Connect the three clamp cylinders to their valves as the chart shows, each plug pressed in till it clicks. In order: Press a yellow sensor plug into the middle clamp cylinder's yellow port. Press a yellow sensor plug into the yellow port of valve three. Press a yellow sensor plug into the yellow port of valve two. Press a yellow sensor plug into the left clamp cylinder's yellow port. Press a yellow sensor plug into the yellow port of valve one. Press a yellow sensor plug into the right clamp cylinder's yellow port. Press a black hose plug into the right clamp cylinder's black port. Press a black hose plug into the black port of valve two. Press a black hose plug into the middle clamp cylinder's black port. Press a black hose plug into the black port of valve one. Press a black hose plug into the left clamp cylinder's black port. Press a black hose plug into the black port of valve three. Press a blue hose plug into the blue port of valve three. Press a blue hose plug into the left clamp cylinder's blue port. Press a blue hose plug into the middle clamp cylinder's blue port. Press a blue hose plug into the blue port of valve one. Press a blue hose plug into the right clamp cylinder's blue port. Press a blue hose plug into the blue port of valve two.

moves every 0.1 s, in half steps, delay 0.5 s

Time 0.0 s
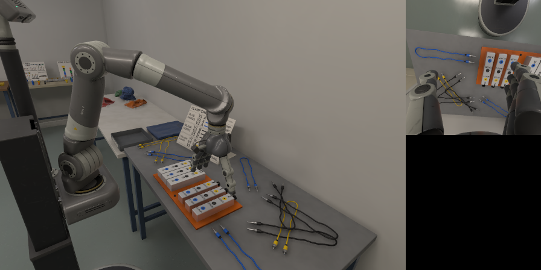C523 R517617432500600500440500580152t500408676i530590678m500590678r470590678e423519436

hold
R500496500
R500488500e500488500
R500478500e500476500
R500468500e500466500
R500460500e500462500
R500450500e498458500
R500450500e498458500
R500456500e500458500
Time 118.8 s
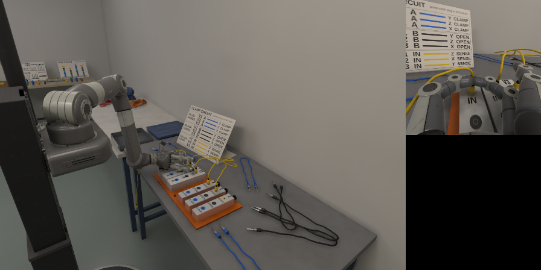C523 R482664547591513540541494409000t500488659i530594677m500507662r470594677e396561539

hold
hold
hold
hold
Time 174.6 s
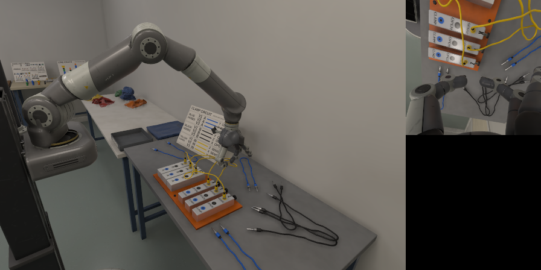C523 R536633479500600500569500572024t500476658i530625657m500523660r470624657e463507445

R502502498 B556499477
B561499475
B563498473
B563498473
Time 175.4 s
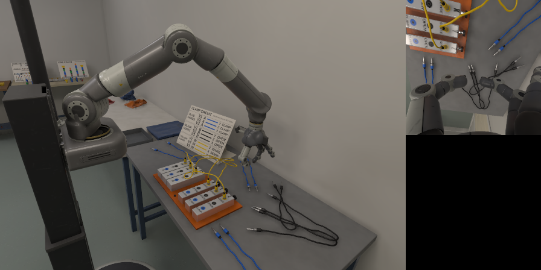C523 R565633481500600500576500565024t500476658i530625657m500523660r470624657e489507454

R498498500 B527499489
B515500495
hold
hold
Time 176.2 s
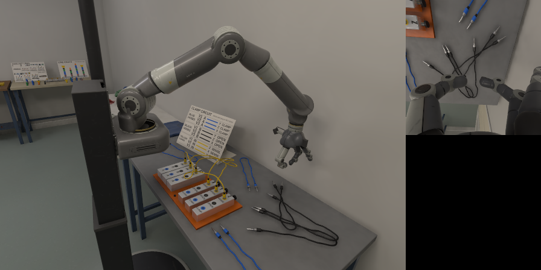C523 R604633481500600500583500556024t500476658i530625657m500523660r470624657e525507462

hold
hold
hold
R503500506500490500500
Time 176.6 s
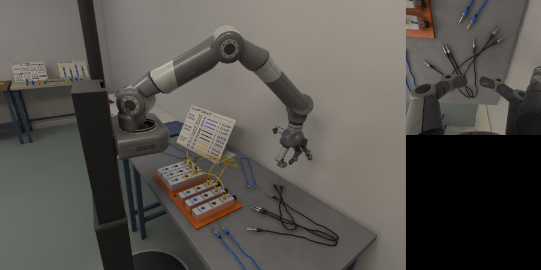C523 R603633481500600500583500556024t500476658i530625657m500523660r470624657e524507462

R504500512500478500500
R507500519498466500500
R510502525498454500500
R513506530498444500500
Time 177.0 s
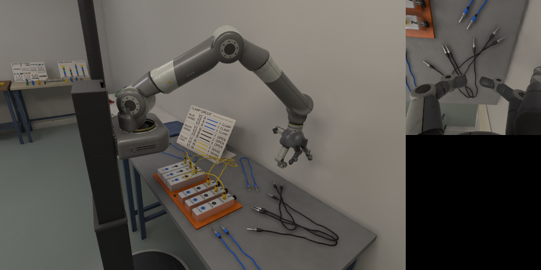C523 R603633480500600500583500556024t500476658i530625657m500523660r470624657e524507462

R513510532498438500500
R516516534500436498500
R514524534500434500500
R513528532498434500500
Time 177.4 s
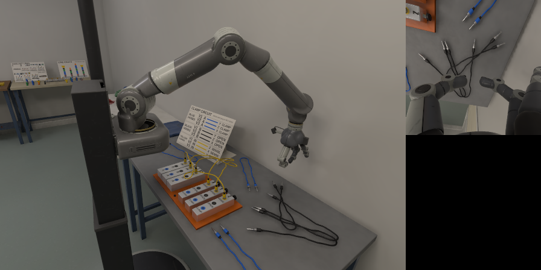C523 R604633484500600499570500572024t500476658i530625657m500523660r470624657e525508462

R511532533498434500500
R512534535500434498500
R513534532500434498500
R513536532500434500500
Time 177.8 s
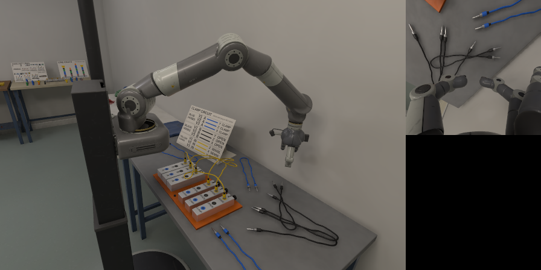C523 R608636491500600499522501598024t500476658i530625657m500523660r470624657e529515463

R514538534500436500500
R514540536500436498500
R514540536500438498500
R516546534500444500500
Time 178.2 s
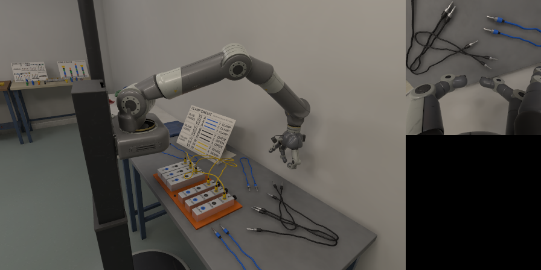C523 R610643498501600498477502597024t500476658i530625657m500523660r470624657e532521465

R515554532502450500500
R510558523502462500500
R506556513500474500500
R503546508500482502500
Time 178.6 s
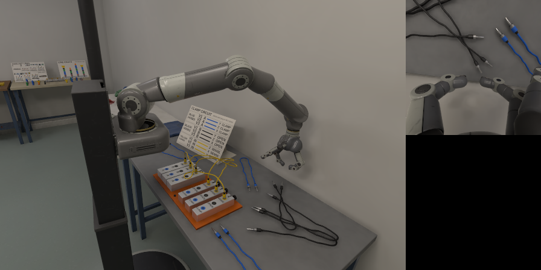C523 R614653506502600499429502570024t500476658i530625657m500523660r470624657e536533469

R500534502500490502500
R500516498
hold
R500498500
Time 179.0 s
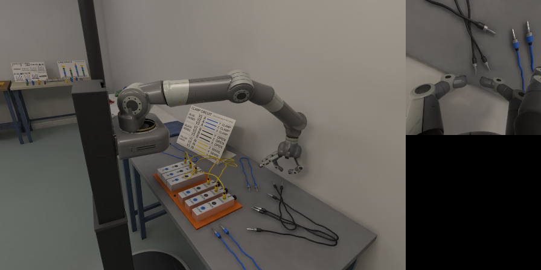C523 R616663511501600500412501548024t500476658i530625657m500523660r470624657e539544472

hold
hold
hold
hold
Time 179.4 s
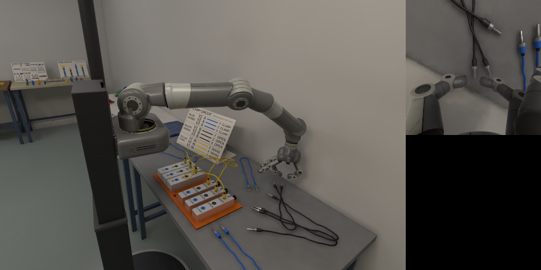C523 R616669512499600500409500542024t500476658i530625657m500523660r470624657e539551475

R508508485500496500500t500491500m500508500
R515518469500492500500t500485504m500517508
R518524459502492500500t500481513m500523518
R519528456502492498500t500479517m500519516
R517532465500492498500m500513510
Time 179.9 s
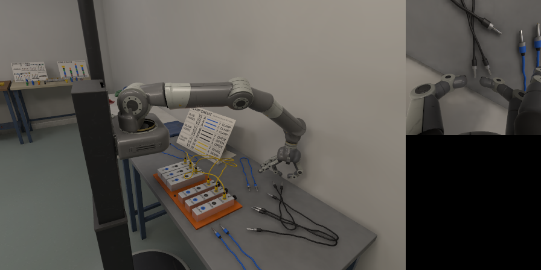C523 R616669512500600500409500542024t500476658i530625657m500523660r470624657e539551474

R512536476500494500500
R506532489500496500500m500502501
R499524496
R488512504t500500499
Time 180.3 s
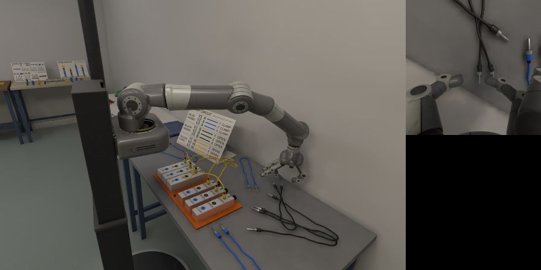C523 R619673506500600500407500538051t500464662i530625657m500538669r470624657e540555472

R477504510e501480484
R470500513
R466500514
R470500513
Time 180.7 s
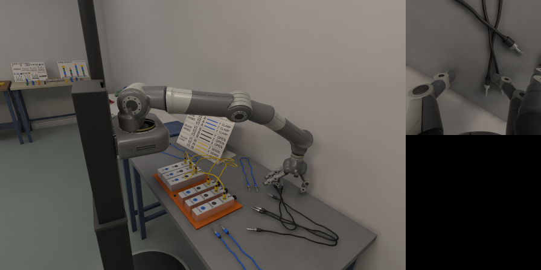C523 R622680501500600501406500533080t500447677i530625657m500551678r470624657e540564472

R475500510
R487500506
hold
hold
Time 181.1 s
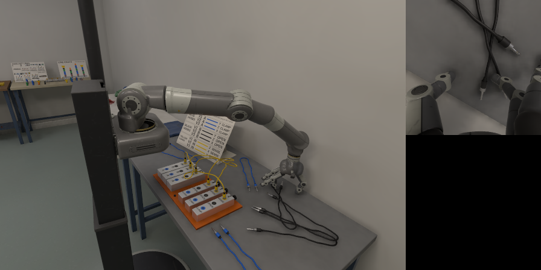C523 R617682502500600500406500533079t500448676i530625657m500550678r470624657e540560469

hold
Rt500507495m500493495
Rt500511489m500488487
Rt500512486m500487485
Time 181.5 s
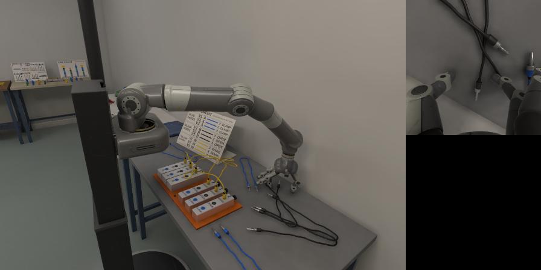C523 R612681505501600500406500533079t500448676i530625657m500550678r470624657e540555468

Rt500513486m500488487
Rt500510490m500489493
Rm500490497
hold
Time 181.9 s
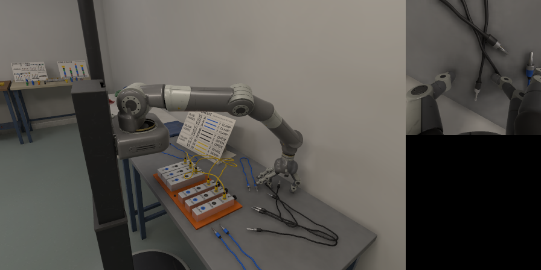C523 R612682505500600500406500533076t500449675i530625657m500549677r470624657e540556468

Rt500502500m500494500
Rt500503501m500496500
Rt500505502
Rt500503501m500498499
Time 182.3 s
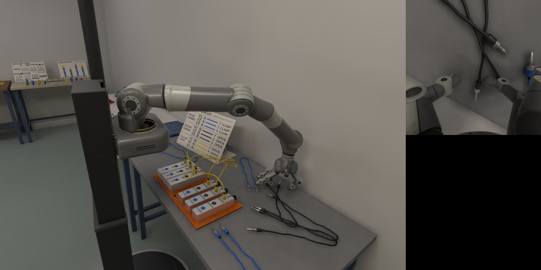C523 R612682505500600500406500533044t500465660i530625657m500532661r470624657e540556468

Rt500505499i500498502m500495497r500497503
Rt500504500i500499500m500500499r500501500
Rt500502499i500499501m500496499r500498501
R500502500t500501500i500501499m500502501r500501499
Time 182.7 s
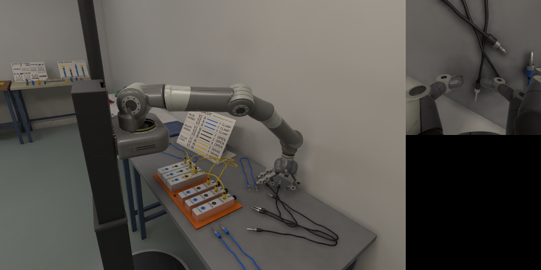C523 R612682505500600500406500533032t500469657i530625657m500524661r470624657e540556468

R500510500500500502500t500501500i500504496m500502501r500501499
R500518500501500504500i500503497r500503497
R500520502501500504500r500505496
R500514502i500503497
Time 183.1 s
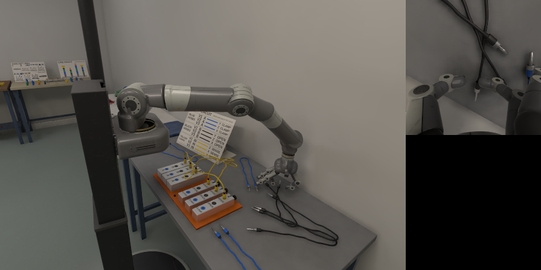C523 R612682505500600500406500533023t500474657i530624658m500520659r470624658e540556468

R498508500500500502500i500502498
Ri500502498r500501499
hold
Ri500503497
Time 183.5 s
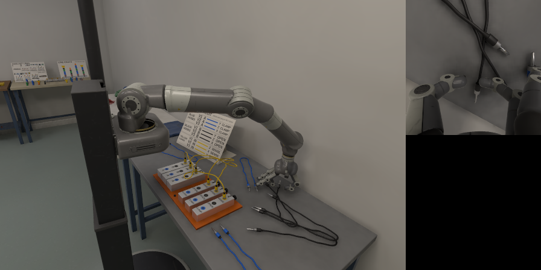C523 R612684505498600501406498533024t500475658i530623659m500522660r470622660e540560469

hold
Rm500501501
hold
hold
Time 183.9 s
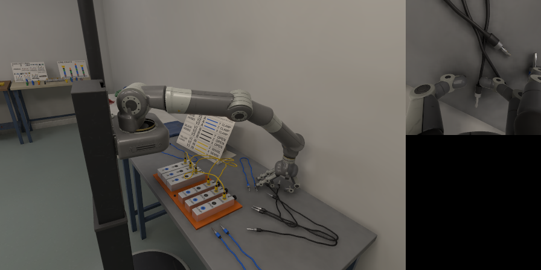C523 R612685505496600501406496533024t500475658i530624658m500522660r470625656e540562470

R500498502
R500482502m500501501
R498462502
R498448511500498498500i500502498
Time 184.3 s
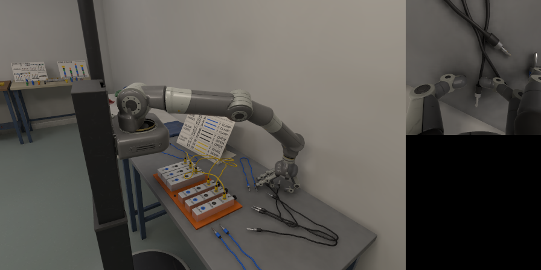C523 R612685505496600501406496533024t500475658i530625657m500522660r470625657e540562470

R496446523499496496500
R494456537499492496500i500502498
R491468546499490496500m500500499
R493478542500490498500i500502498
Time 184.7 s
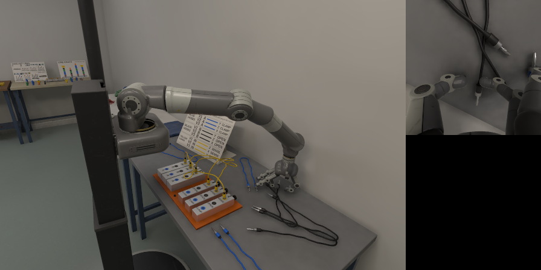C523 R612684505497600501406496533024t500475658i530624657m500523660r470625657e540560469

R497482531500492498500
R496492515
hold
R500500500
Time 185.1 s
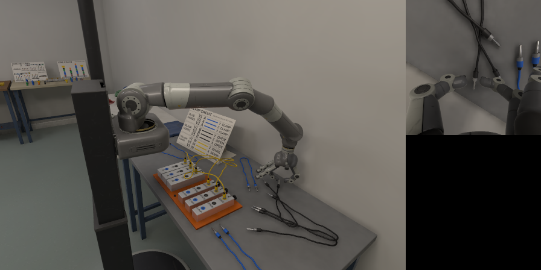C523 R611673510500600501404499530024t500475658i530624658m500523661r470625657e539549470

hold
hold
hold
hold
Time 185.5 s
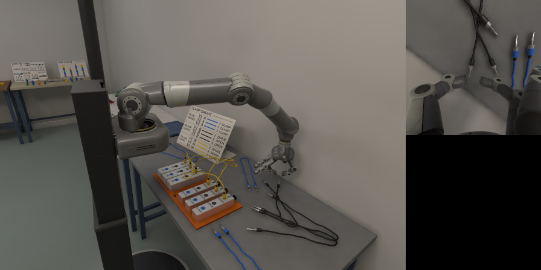C523 R610669516501600500403501524024t500475658i530624658m500523660r470625657e539546473

R498514488500506502500
R496528476500512502500
R497538466501514504500
R497542466501516504500i500502498
R498546472500512502500
R497544482500508502500
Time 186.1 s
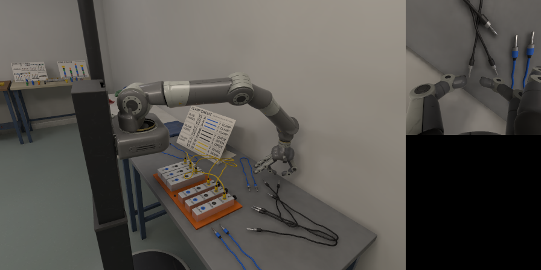C523 R610670516501600500403501525024t500475658i530624658m500523660r470625657e539546473

R499536492
R500524498
R498512502
Ri500502498
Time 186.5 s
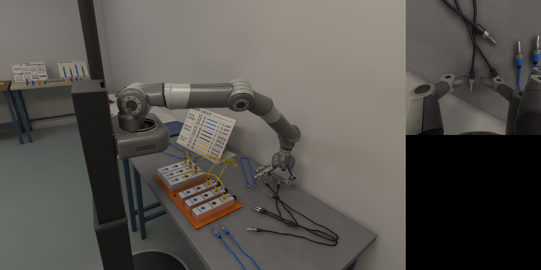C523 R609678509498600501407498536024t500475658i530623658m500523660r470625657e540551470

Ri500502498
hold
Rm500500501
Ri500503497
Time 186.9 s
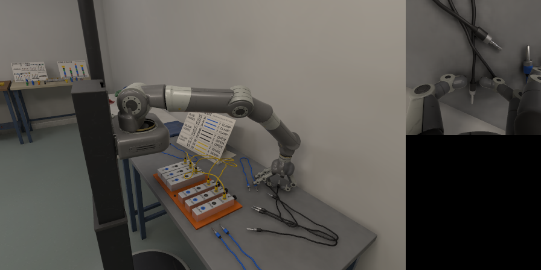C523 R609685508497600501407497538024t500475658i530623658m500523659r470625657e540558471

hold
hold
R500502498t500505500i500502498m500495500
R500504498
Ri500501499m500495500
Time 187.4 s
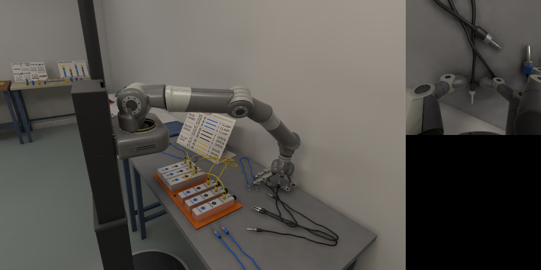C523 R609685508497600501407497538024t500475658i530623658m500523660r470625657e540558471

Rt500503500m500495500
Rt500503500m500495500
Rt500503500m500495500
Rt500504500m500495500
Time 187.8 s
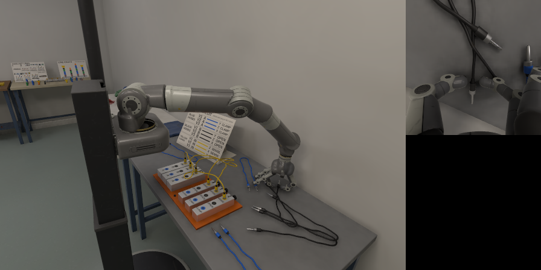C523 R609685508497600501407497538023t500476658i530623658m500522660r470625657e540558470

Rt500504500m500495500
Rt500504500m500495500
Rt500504500m500495500
Rt500504500
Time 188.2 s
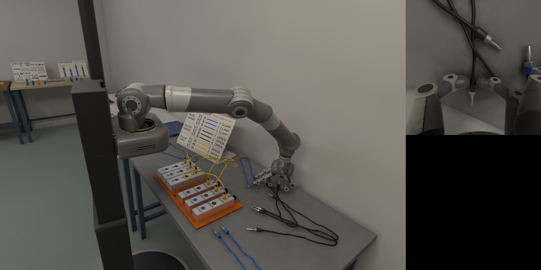C523 R609686508497600501407497538010t500481658i530623658m500515660r470625657e540558471

R502500500t500502498m500495497r500499501
R500490500t500509494i500498502m500485490r500495505
R500478500t500515490i500494505m500476483r500493506
R500462500t500517489i500491507m500474481r500492506
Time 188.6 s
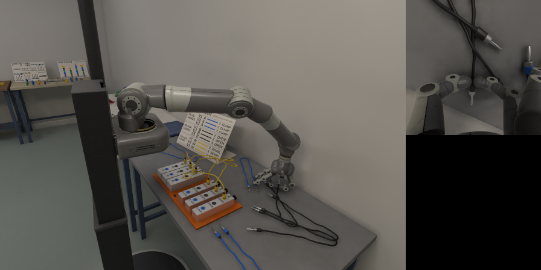C523 R609686508497600501407497538002t500484658i530624658m500510660r470625657e540558471

R498450500i500491507r500490507
R500446500i500492506r500494505e497462482
R500448500i500492505m500473481r500497502e496464486
R500460498i500492505
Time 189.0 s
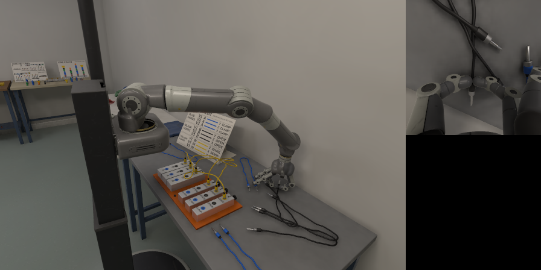C523 R609685508497600501407497538000t500486658i530623659m500509661r470624658e540558470

R500470502
R498484502t500517489i500493504m500473480r500497502
hold
hold
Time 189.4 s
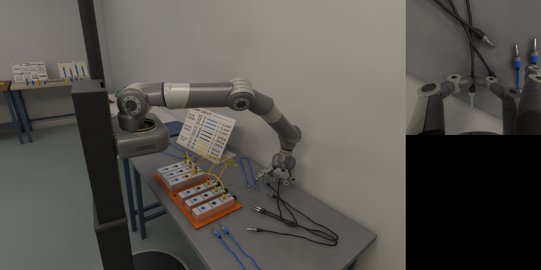C523 R609675508498600501407498538000t500486658i530613667m500509661r470608670e539549468

Ri500496502
R500500500
hold
R499492496i500497501
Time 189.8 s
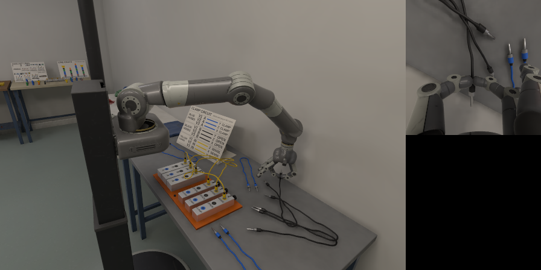C523 R609668508498600501407497538000t500486659i530603672m500508661r470608670e539544467

R498474490500502500500
R495450483500504500500
R490428475498506500500i500498501
R487412470498508500500
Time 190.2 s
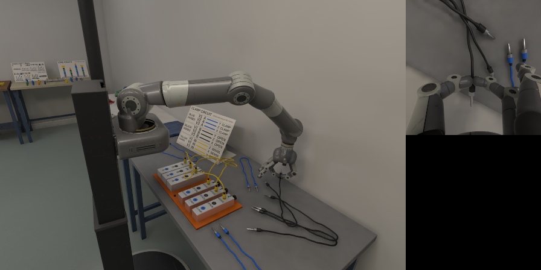C523 R609668508497600501407497538000t500486659i530599675m500508661r470606672e539544467

R487402470498510500500
R485398468496512501500
R485396468494512501500
R486396466494514501500e465430481
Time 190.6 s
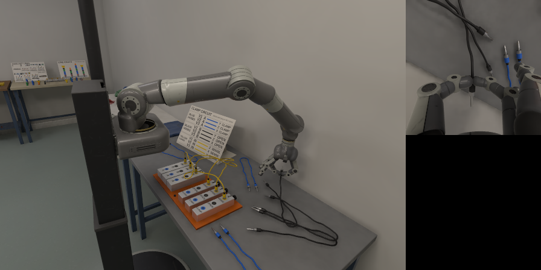C523 R608661505498600501408498540000t500486659i530596676m500508661r470606672e538539465

R487396468496516501500
R487394470496520501500
R488392478496524501500
R491392483496530501500
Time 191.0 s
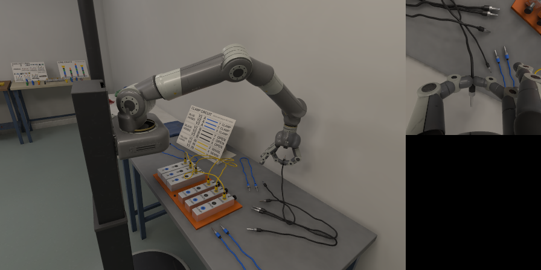C523 R605636497499600498412500548000t500486659i530595676m500508661r470606672e530517459

R494392489498534500500
R497392492500538500500
R497390496500542500500
R500390500500544502500
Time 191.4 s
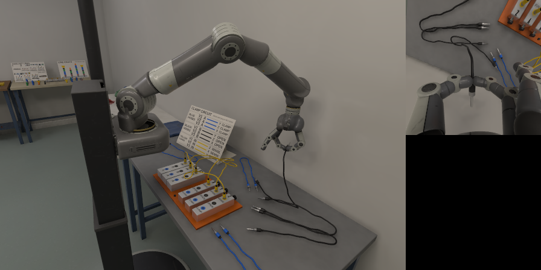C523 R602616491500600496419502558000t500486659i530595676m500508661r470606672e523505456

R500390502502546502500
R502392502502546502500e484484511
R500390500502548502500
R500392498502548502500
